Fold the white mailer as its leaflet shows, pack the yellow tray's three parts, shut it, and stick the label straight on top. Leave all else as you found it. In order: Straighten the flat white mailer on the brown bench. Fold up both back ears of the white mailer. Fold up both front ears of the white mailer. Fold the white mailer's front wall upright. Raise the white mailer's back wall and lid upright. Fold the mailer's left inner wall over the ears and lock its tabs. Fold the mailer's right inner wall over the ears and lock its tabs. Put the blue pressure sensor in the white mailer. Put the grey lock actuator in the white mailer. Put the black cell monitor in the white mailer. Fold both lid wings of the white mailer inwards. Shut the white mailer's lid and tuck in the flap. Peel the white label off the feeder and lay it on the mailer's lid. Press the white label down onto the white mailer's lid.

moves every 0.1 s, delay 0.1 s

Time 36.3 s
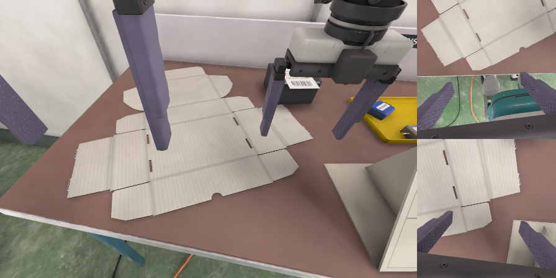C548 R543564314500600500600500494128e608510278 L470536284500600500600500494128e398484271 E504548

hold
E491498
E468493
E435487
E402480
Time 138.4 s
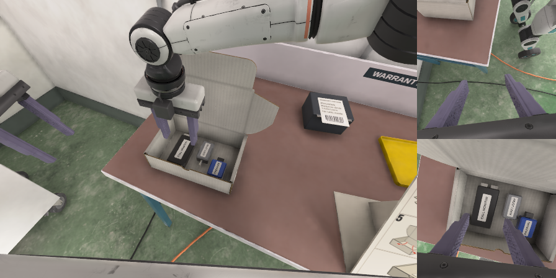C553 R482598326500600507597502476065e549513299 L408596316534594497490500401070e363532247 E503553

R539496486504467503500 L516497517500503500500
R539498485504465503500e555495492 L530494532500506500500
R539499485504465502500 L536493539500507501500
R539499485504466502500 L536493540500506500500
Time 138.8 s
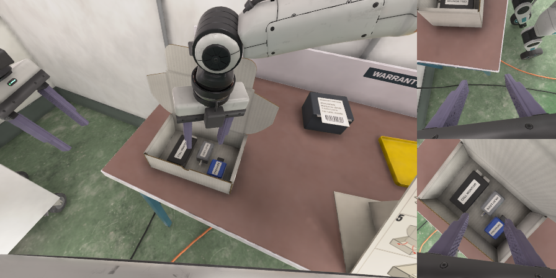C553 R499596319490599512596506528068e573509297 L417594326534594494484500401070e366530257 E503553

R538499484504466502500 L536493539500506500500
R538499484504466502500 L536493539501507500500e532492546
R537500485505466503500 L536493539501507500500
R532503486506466504500e545513471 L535492540501506500500
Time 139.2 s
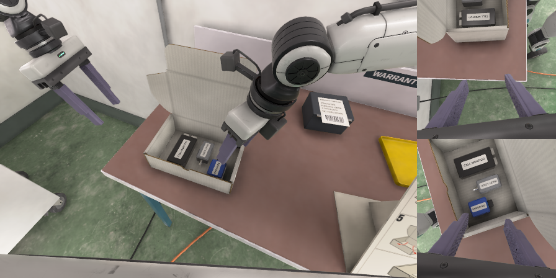C553 R516595312480597511569506572068e598512288 L433591343533594490474499404070e378527279 E503553

R515513492507471504500 L534493541501505500500
R500523499507478505500 L531493541500505499500
R495521502505488503500 L523494535500503499500
R498513501 L516495529501501499500
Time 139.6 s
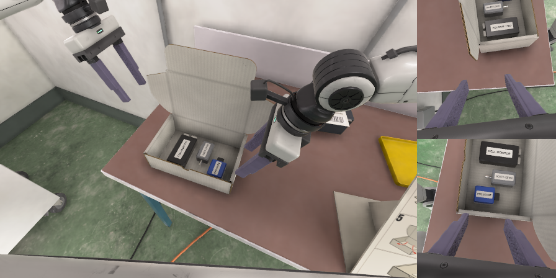C553 R521602310468594511536501593068e612519280 L448588361533593487466499406070e399526297 E503553

R498509500 L511495525501500499500
R499508501500500500500 L514495522500500499500
R500506501 L527496512
L535498500500499498500
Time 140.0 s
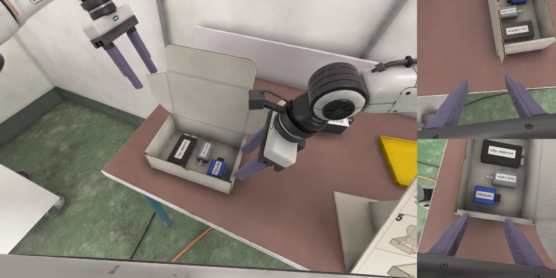C553 R520605310467594512534500594068e612522281 L455585371535593486465499406070e420527306 E503553

L520499485498499494500e475500493
L505501474496500489500e455503486
L503501469495500486500
L512501469495500486500
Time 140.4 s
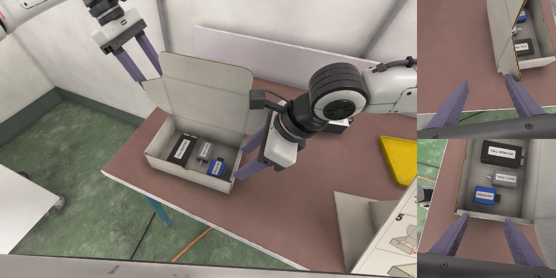C553 R520604310467594512534500594068e612522281 L462585363545588483465500406070e413527304 E503553

L521501473495500487500
L528501478495500489500
L532501486496500493500
L531500492498499497460
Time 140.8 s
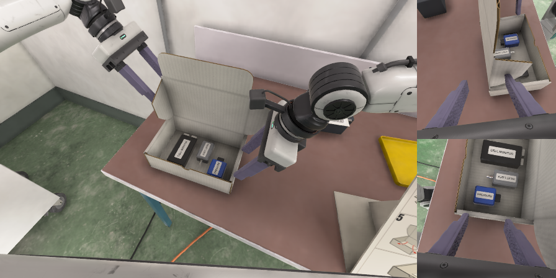C553 R520604310467594512534500594068e612522281 L472585352559578478465500406070e402533299 E503553

L522500495499499499460
L511501496500500499460
L506501496500500499460
L505501497500499500460e498496500
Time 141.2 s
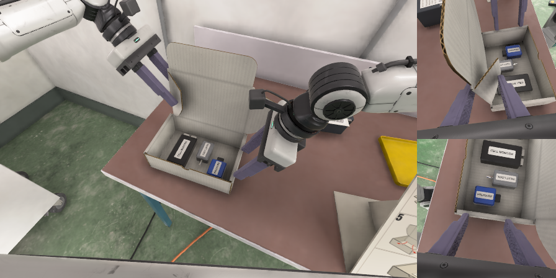C553 R520604310467594512534500594068e612522281 L480585349560577477465500406034e403535299 E503553

L504501499500500500490
L501501501500500500482
L500504501
L500507501
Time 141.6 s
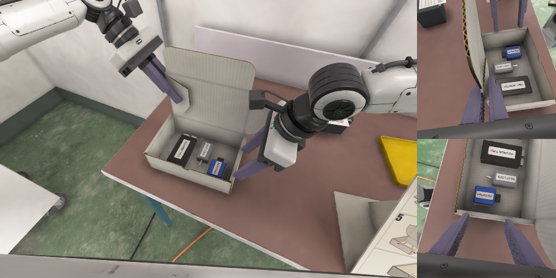C553 R520605310467594512534500594068e612522281 L481586349560577477465500406018e402534299 E503553

hold
hold
hold
hold
R514491500
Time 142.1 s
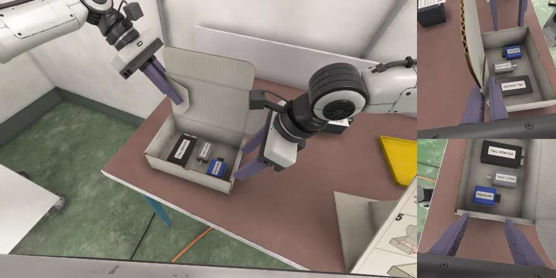C553 R520605310467594512534500594068e612522281 L481587349560577477465500406008e402534299 E503553

R528477501
R534470508
R535473516
R535475521e514494479
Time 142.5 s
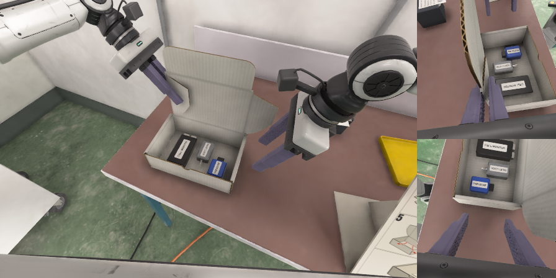C553 R532595313468594512534500594068e619520272 L481587349560576477465500406008e402534299 E503553

R535476522
R532478526500500500500
R528481532500500501500
R522485539501500502500
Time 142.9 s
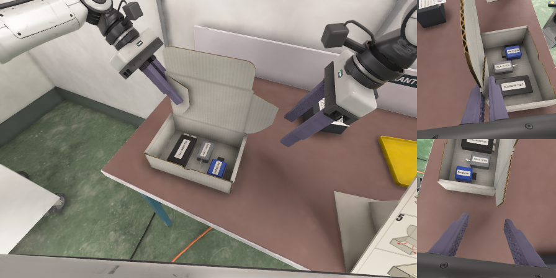C553 R547584323467594512534500594068e624519265 L481586349560576477465500406008e402534299 E503553

R513489541e490496514
R492494534501501501500
R472497523501501501500
R470500501502500505500
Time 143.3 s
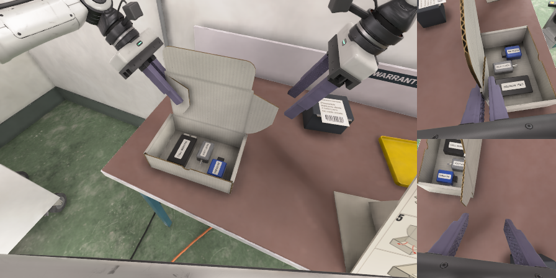C553 R548580339464593513534501594068e620518270 L481586348560576477465500406008e402534299 E503553

R477501483504500510500
R477501479506501513500
R471501483505500514503e513510485
R466501492504500513500e505507495
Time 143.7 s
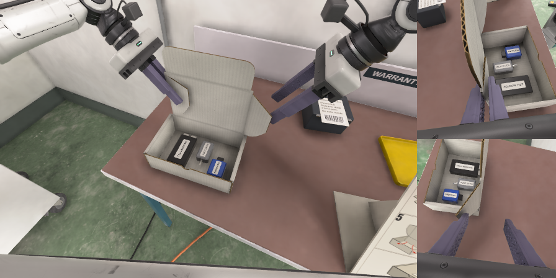C553 R536580333451585519535500594068e622521269 L480587349560576477465500406008e402535299 E503553

R465501501504500511500e498507505
R467501509502500507500e490503515
R471501512501500503460
R480501510500500501460
